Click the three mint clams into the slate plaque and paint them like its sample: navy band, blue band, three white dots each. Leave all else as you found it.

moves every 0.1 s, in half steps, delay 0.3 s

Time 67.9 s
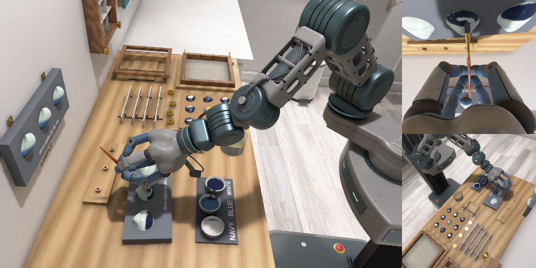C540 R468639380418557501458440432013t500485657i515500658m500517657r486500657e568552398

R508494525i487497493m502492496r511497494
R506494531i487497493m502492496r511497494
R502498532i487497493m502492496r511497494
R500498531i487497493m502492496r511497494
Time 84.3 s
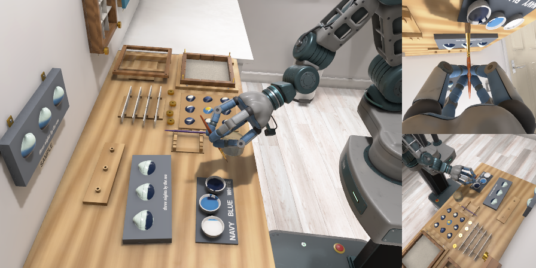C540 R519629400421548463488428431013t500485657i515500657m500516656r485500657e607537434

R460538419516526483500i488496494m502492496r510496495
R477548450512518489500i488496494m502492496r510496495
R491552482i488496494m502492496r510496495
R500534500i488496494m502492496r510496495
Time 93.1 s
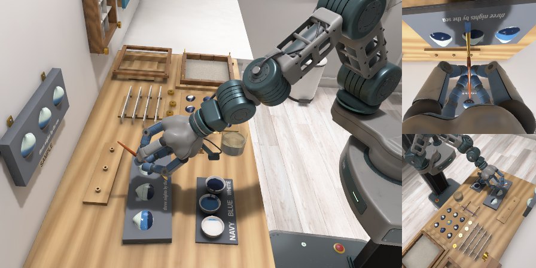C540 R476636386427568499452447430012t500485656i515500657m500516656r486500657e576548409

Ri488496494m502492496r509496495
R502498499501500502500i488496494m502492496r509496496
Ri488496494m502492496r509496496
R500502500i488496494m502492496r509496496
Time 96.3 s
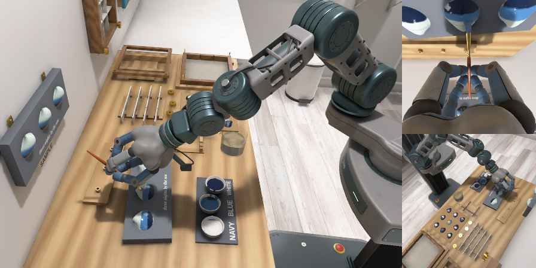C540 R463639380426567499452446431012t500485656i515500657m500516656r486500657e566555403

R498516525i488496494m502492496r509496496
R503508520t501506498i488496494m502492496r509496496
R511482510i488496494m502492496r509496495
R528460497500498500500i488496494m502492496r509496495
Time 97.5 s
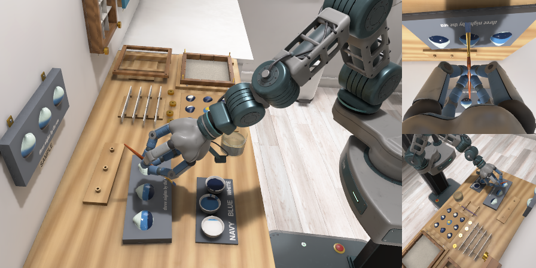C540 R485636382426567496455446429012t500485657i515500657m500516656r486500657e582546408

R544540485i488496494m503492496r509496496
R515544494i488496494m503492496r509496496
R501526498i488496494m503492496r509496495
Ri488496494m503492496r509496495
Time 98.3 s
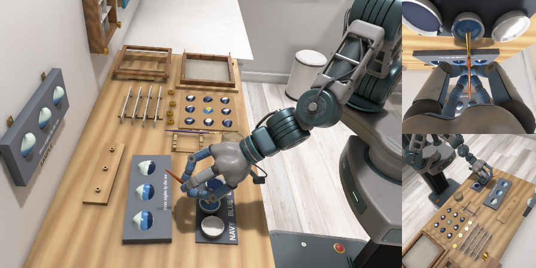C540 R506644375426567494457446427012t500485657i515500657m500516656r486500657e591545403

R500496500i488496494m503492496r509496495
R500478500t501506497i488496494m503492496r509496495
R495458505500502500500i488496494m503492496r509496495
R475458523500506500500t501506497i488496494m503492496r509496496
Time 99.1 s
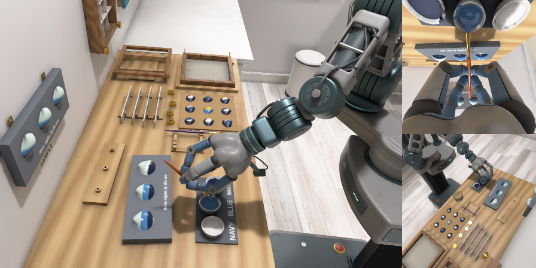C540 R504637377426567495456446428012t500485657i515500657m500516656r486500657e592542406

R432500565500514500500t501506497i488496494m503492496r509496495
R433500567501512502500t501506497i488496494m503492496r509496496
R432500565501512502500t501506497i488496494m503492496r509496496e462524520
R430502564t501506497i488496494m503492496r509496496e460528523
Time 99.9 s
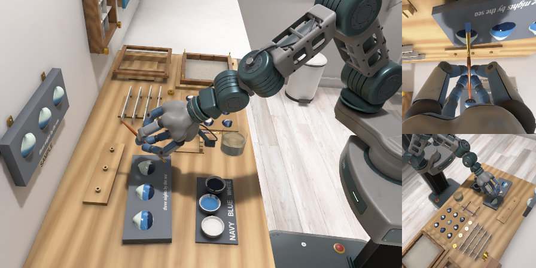C540 R475636404426567508444447436012t500485657i515500657m500516656r486500657e577548415

Rt501506497i488496494m503492496r509496496
Rt501506497i488496494m503492496r509496496
Rt501506497i488496494m503492496r509496496
Rt501506497i488496494m503492496r509496496
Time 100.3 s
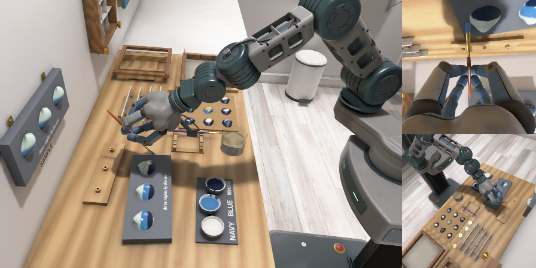C540 R466637413427567509443447437012t500485657i515500657m500516656r486500657e571552418

Rt501506497i488496494m503492496r509496496
Rt501506497i488496494m503492496r509496495
Rt501506497i488496494m503492496r509496495
R500502500t501506497i488496494m503492496r509496495
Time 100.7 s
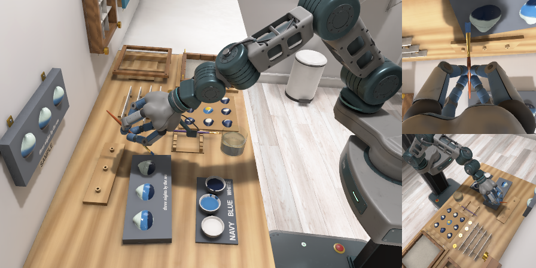C540 R465637413426567509444446437012t500485657i515500657m500516656r486500657e571552418

R498512501t501506497i488496494m503492496r508496496
R494524500t501506497i488496494m503492496r508496496
R490526501t501506497i488496494m503492496r508496496
R489520499t501506497i488496494m503492496r508496496
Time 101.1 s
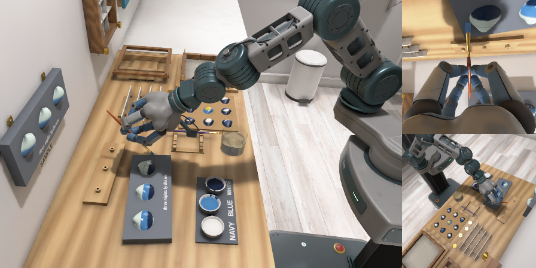C540 R465637413426567509444446437012t500485657i515500657m500516656r486500657e571552418

R491504490t501506497i488496494m503492496r508496496
R494488479t501506497i488496494m503492496r508496496
R497484472t501506497i488496494m503492496r508496496
R498488469t501507497i488496494m503492496r508496496
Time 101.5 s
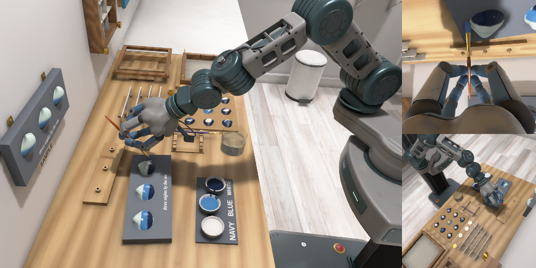C540 R464642413426567509443447437012t500485657i515500657m500516656r486500657e568555417

R496496470t501506497i488496494m503492496r508496496
R496500468t501506497i488496494m503492496r508496496
R496504470t501506497i488496494m503492496r508496496
R496508470t501506497i488496494m503492496r508496496
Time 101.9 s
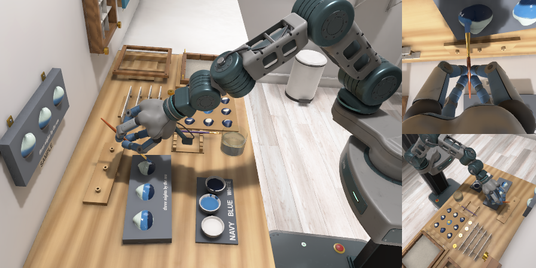C540 R463639408426567509444446437012t500485657i515500657m500517656r486500657e568555415

R497512474t501506497i488496494m503492496r508496496
R496514476t501506497i488496494m503492496r508496496
R491510490t501506497i488496494m503492496r508496496
R488500503t501506497i488496494m503492496r508496496
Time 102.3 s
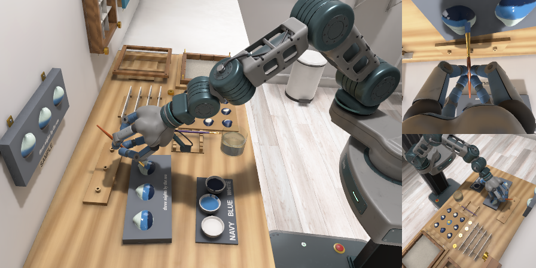C540 R462640401426567509443446437012t500485656i515500657m500517656r486500657e566555410

R494490516t501506497i488496494m503492496r508496496
R501484520i488496494m503492497r509496496
R503486526i487496494m503492497r509496496
R504490530i487496494m503492497r509496496
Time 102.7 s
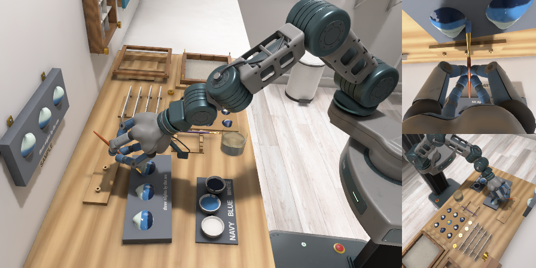C540 R460642398426567509443446437012t500485656i515500657m500516656r486500657e564557408

R504496532t501506497i487496494m503492496r509496496
R504500530i487496494m503492496r509496496
R503506528i487496494m503492496r509496496
R503510528t501506497i488496493m503492495r509496495
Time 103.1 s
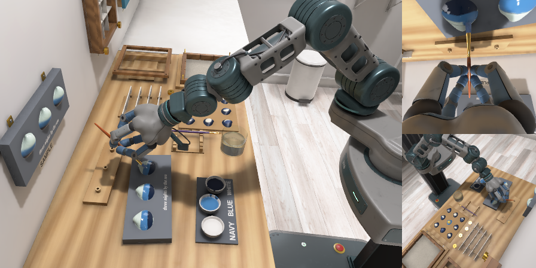C540 R461639403426567509443446437012t500485656i515500658m500516657r485500657e566555412

R503514526t501506497i488496493m503492495r509496495
R504512524t501506497i488496493m503492496r509496495
R510486514i488496494m503492497r509496496
R522458507499496502500i488496494m503492497r508496496
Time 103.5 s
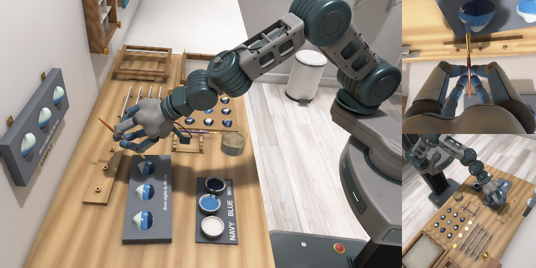C540 R461640410426567509443446437012t500485656i515500658m500516657r485500657e566555416

R551452507494486508500t501506497i488496494m503492496r508496496
R580462521491478513500t501506498i488496494m503492496r509496496e587464558
R596468529488472516500t501506498i488496494m503492496r509496496
R600472528486470518500t501506497i488496494m503492496r509496496
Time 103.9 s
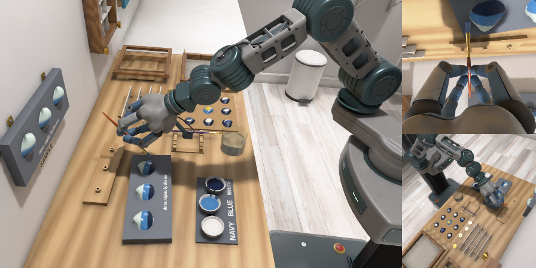C540 R463639413426567509444446437012t500485656i515500657m500517656r486500657e570552418

R598476526486468518500t501506497i488496494m503492496r509496496
R596478529488468516500t501506497i488496494m503492496r509496495
R599476530488470516500t501506497i488496494m503492496r509496495
R597476531486470518500t501506497i488496494m503492496r509496495
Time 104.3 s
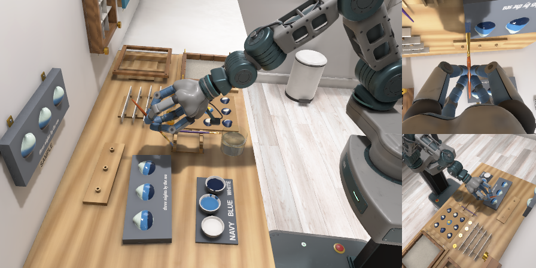C540 R483630418419558489463436433012t500485657i515500657m500516656r486500657e589544431

R597482531488470518500t501506497i488496494m503492496r509496496
R598486535488472516500t501506497i488496494m503492496r508496496
R598490535489476513500t501506497i488496494m503492496r508496496
R593492534491478513500t501506497i488496494m503492496r509496496e548534558
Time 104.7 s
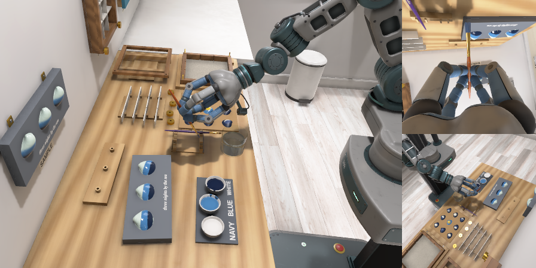C540 R504625423417546467486427433012t500485657i515500657m500516656r486500657e604543445

R579498527492482510500t501506497i488496494m503492496r509496496e541534547
R559500520494486508500t501506497i488496494m503492496r509496496
R532500510t501506497i488496494m503492496r509496495
Rt501506497i488496494m503492496r509496495
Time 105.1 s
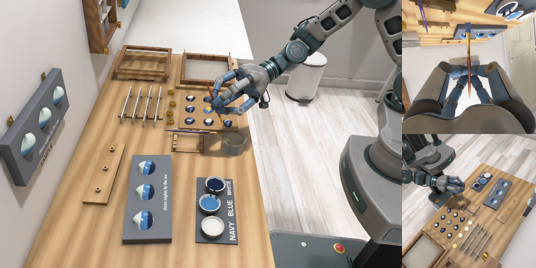C540 R522622429420536452503422437012t500485657i515500657m500516656r486500657e615547457

Rt501506497i488496494m503492496r509496495
Rt501506497i488496494m504492496r508496496
Rt501506497i488496494m504492496r508496496
Rt501506497i488496494m504492496r509496496
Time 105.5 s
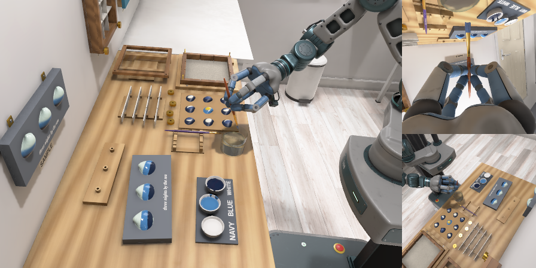C540 R533622432422530445511421440012t500485657i515500657m500516656r486500657e619550462

R498510499t501506497i488496494m504492496r509496496
R496524499t501506497i488496494m504492496r509496496
R492540500t501506497i488496494m504492496r509496495
R487554499t501506497i488496494m504492496r509496495
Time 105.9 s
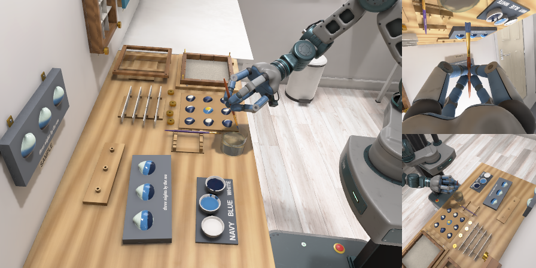C540 R532622432423530445511421440012t500485657i515500657m500516656r486500657e619550462

R485554498t501506497i488496494m504492496r509496495
R487544499t501506498i488496494m504492496r508496496
R499526511t501506497i488496494m504492496r508496496
R514510531t501506497i488496494m504492496r508496496
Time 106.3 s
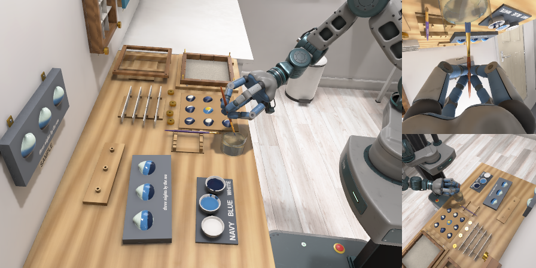C540 R531630432423530444512421440012t500485657i515500657m500516656r486500657e614556465

R526502528500500500500t501506497i488496494m504492496r508496496
R535500499t501506497i488496494m504492496r509496496
R526500466t501506497i488496494m504492496r509496496
R505500449t501506497i488496494m504492496r509496496
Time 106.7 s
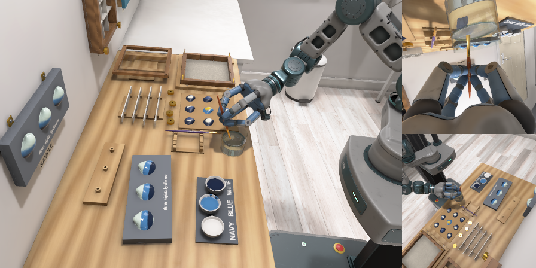C540 R530636435423530444512421440012t500485657i515500657m500516656r486500657e612561468

R481500459t501506497i488496494m503492496r509496496
R464500489t501506497i488496494m503492496r509496495
R469500523t501506497i488496494m503492496r509496495
R488500549t501506497i488496494m503492496r509496495
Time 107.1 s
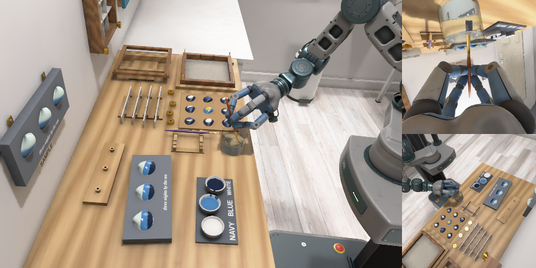C540 R535636430422530445512421440012t500485657i515500657m500516656r486500657e613560467

R512498546t501506497i488496494m503492496r508496496
R532500521t501506497i488496494m503492496r508496496
R534500487t501506497i488496494m503492496r508496496
R520500458t501506497i488496494m503492496r508496496e509494477
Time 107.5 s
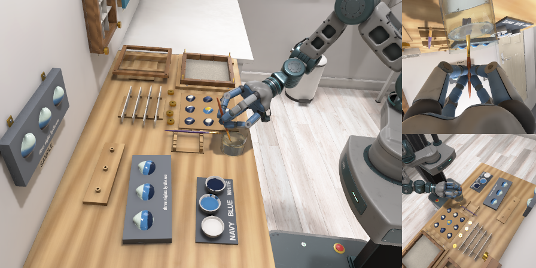C540 R530636433423530444512421440012t500485657i515500657m500516656r486500657e610561468

R496500452t501506497i488496494m503492496r509496496
R473500468t501506498i488496494m503492496r509496496
R465500501t501506498i488496494m503492496r509496496
R474500536t501506497i488496494m503492496r509496496
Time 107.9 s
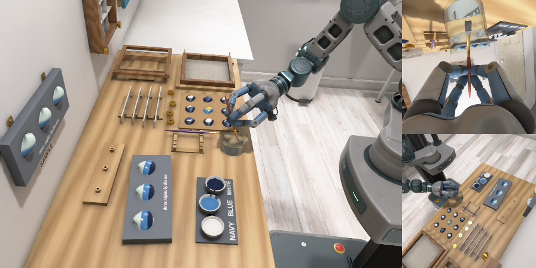C540 R535636432423530444512420441012t500485657i515500657m500516656r486500657e614560467

R496500547t501506497i488496494m503492496r509496496
R520500538t501506497i488496494m503492496r509496496
R532500512t501506497i488496494m503492496r509496495
R533498477t501506497i488496494m503492496r509496495
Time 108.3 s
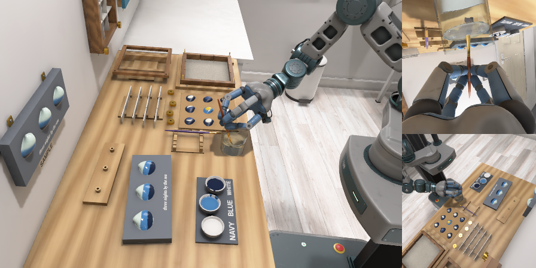C540 R530636431423530444512421440012t500485657i515500657m500516656r486500657e610561467

R513500455t501506497i488496494m503492496r509496495
R487500452t501506497i488496494m503492496r508496496
R469500477t501506497i488496494m503492496r508496496
R464500513t501506497i488496494m503492496r508496496
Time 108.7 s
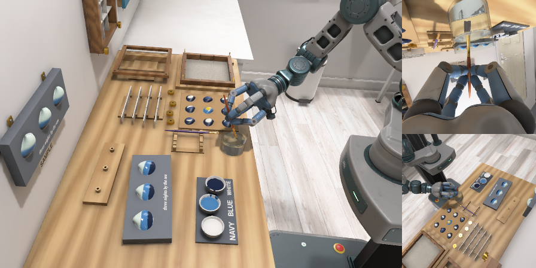C540 R535636434423530444512421440012t500485657i515500657m500516656r486500657e615561468

R479500540t501506497i488496494m503492496r509496496
R505500550t501506497i488496494m503492496r509496496
R525500533t501506497i488496494m503492496r509496496
R537500499t501506497i488496494m503492496r509496495
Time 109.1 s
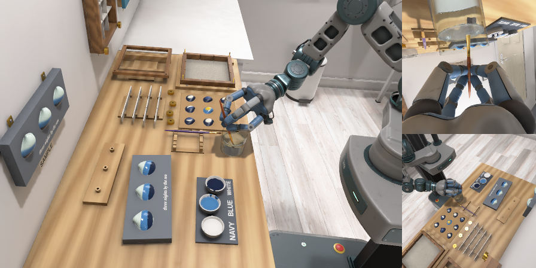C540 R530636429423530444512421440012t500485657i515500657m500516656r486500657e610560466

R526500466t501506497i488496494m503492496r509496495
R503500450t501506497i488496494m503492496r509496495
R481500459t501506497i488496494m503492496r508496496
R466500488t501506497i488496494m503492496r508496496e479506489
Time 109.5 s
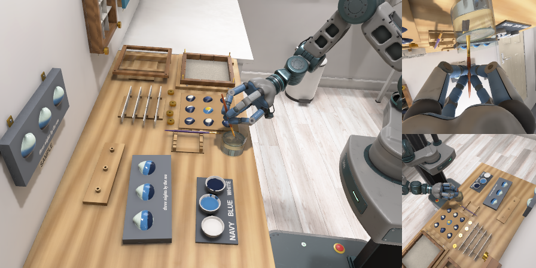C540 R534636435423530444512421440012t500485657i515500657m500516656r486500657e614561469

R469500523t501506497i488496494m503492496r508496496e493510504
R487500547t501506497i488496494m503492496r509496496
R505492542t501506497i488496494m503492496r509496496
R511480512t501506497i488496494m503492496r509496496
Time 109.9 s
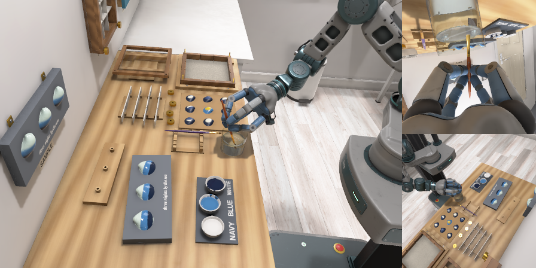C540 R531636428423530444512421440012t500485657i515500657m500516656r486500657e611560465

R511462487t501506497i488496494m503492496r509496495
R511448479t501506497i488496494m503492496r509496495
R509444487t501506497i488496494m503492496r509496495
R504454493t501506497i488496494m503492496r508496496
